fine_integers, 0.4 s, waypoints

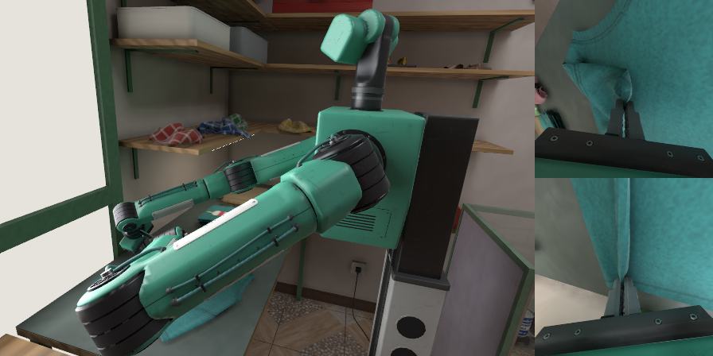R 743 -20 826, 18 -53 -83, 5 84 -53, 3. L 462 56 825, -16 -57 -81, 47 67 -57, 5. Base. Camera 78 775 1387, 26 -92 -28, -96 -28 5
74334,-2017,82590,-40,28352,-8285,314,46181,5608,82467,-8086,-28692,9779,452,0,0,0

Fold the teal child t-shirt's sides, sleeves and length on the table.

74319,-1488,82776,86,28695,-6952,2214,46520,6055,82670,-8469,-29428,8258,2213,-14,-14,2
